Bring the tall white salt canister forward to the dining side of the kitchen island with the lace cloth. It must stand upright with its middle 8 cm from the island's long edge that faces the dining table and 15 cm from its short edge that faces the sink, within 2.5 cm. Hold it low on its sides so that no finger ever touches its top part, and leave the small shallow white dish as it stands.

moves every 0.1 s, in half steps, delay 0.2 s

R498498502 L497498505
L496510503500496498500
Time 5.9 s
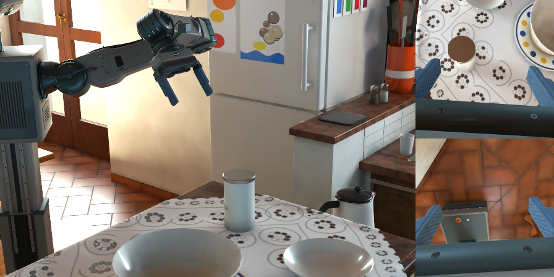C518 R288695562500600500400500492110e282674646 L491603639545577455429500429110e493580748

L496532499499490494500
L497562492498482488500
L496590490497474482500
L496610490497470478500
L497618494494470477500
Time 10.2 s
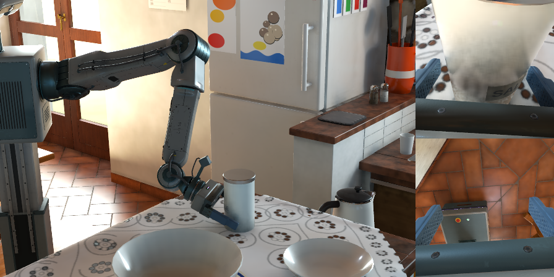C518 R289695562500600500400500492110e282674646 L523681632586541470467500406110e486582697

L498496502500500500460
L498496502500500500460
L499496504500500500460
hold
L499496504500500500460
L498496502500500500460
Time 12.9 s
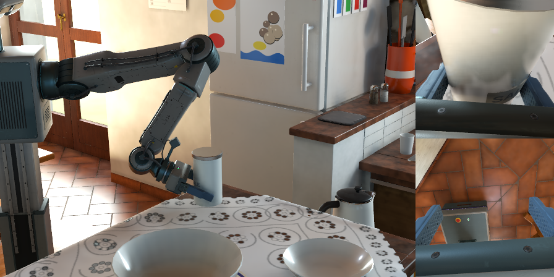C518 R289695562500600500400500492110e282674646 L501676665591541493493500400079e494590717

L483494531500492500500
hold
L495494509
hold
hold
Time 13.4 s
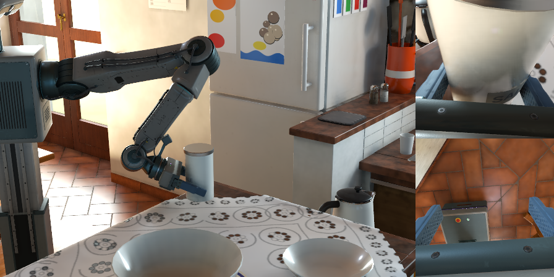C518 R289695562500600500400500492110e282674646 L497676671591541498498500400079e494590717

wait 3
L497494505
hold
hold
L491500509
L490508514
L490516516
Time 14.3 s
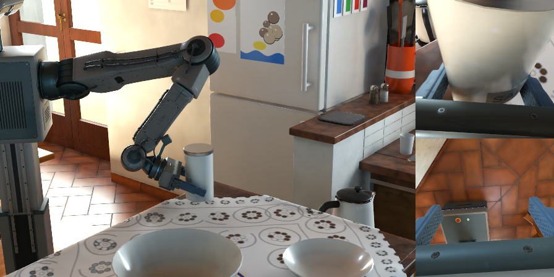C518 R289695562500600500400500492110e282674646 L497676671591541498498500400079e494590716

L492520511
L493520507
L495516505
hold
hold
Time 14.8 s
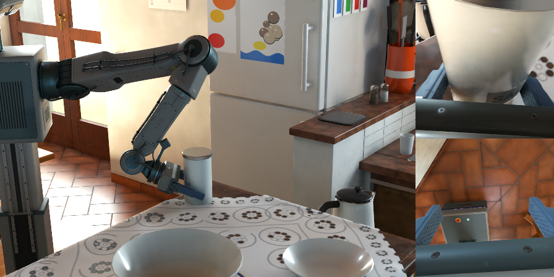C518 R289695562500600500400500492110e282674646 L496680673591541498498500400079e492588708

R497496505
hold
hold
hold
L498494502
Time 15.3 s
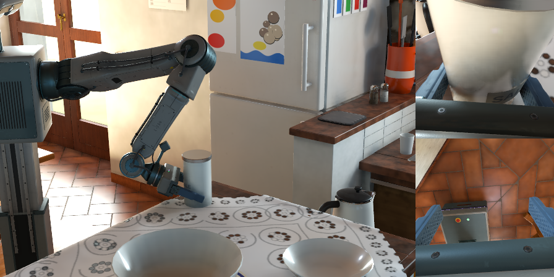C518 R289695562500600500400500492110e282674646 L496681673591541498498500400079e491587706

hold
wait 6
L496494503500500500523
L498496502
hold
hold
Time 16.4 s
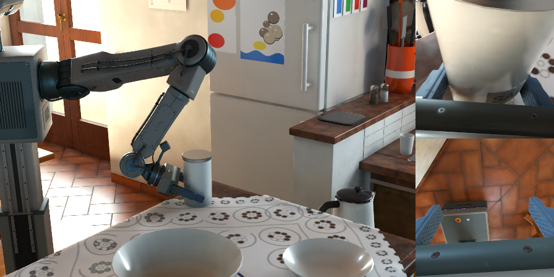C518 R289695562500600500400500492110e282674646 L496681673591541498498500400079e491588707

hold
hold
L499496504500500500508
L486496504
L466496505
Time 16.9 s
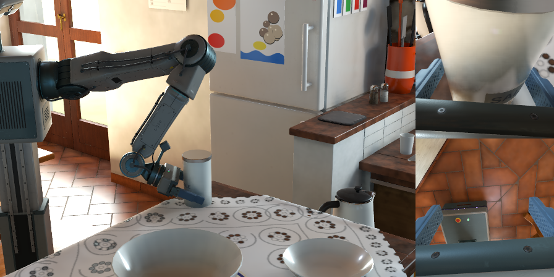C518 R288695562500600500400500492110e282674646 L496681673591541498498501400110e491588707

L434496504499500504500
L403494503500498510500
L385490500501496518500
L381488501502492528500
L393486501502490536500
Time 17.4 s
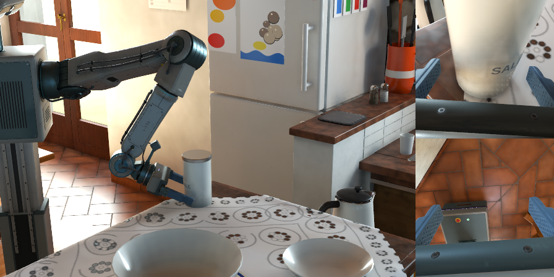C518 R289695562500600500400500492110e282674646 L483681672589545498498500400110e479578684

L412488504500488540500
L436490504498488539500
L456492503499490533500
L473494498499494522500
hold
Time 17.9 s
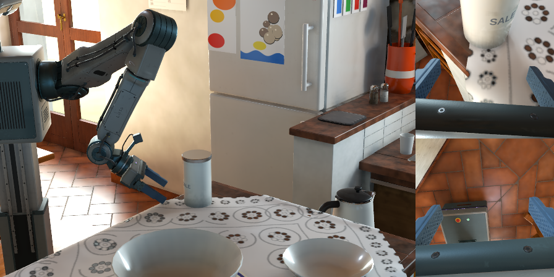C518 R288695562500600500400500492110e282674646 L467679672576565504505500400110e466563677

L491496497499498506500
hold
hold
hold
hold
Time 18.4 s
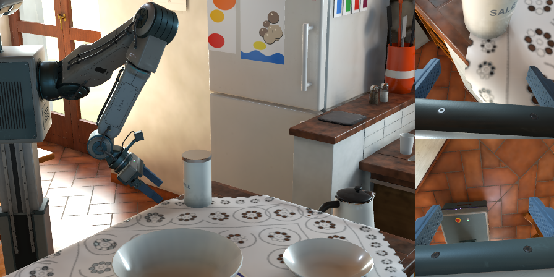C518 R288695562500600500400500492110e282674646 L465679671572569505507500400110e466561679

hold
L500498502
hold
hold
hold
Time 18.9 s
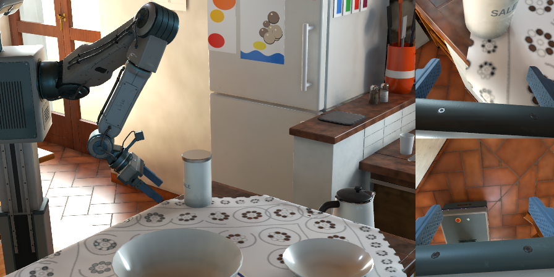C518 R288695562500600500400500492110e282674646 L465679671572570505507500400110e467561680

hold
L498498502
hold
hold
hold
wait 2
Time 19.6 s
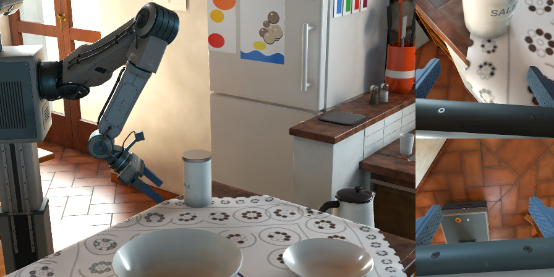C518 R288695562500600500400500492110e282674646 L465679671572570505507500400110e467561679

hold
hold
hold
hold
hold
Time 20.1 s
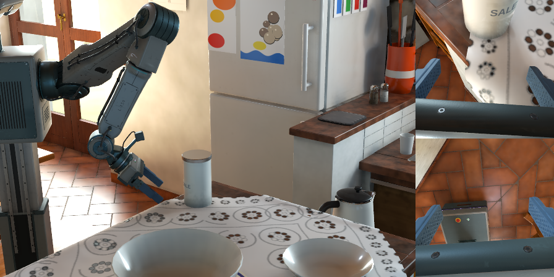C518 R288695562500600500400500492110e282674646 L465679671572570505507500400110e467561679

hold
hold
hold
hold
hold
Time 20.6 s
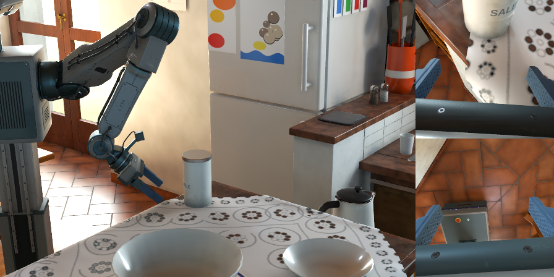C518 R288695562500600500400500492110e282674646 L465679671572570505507500400110e467561679

done
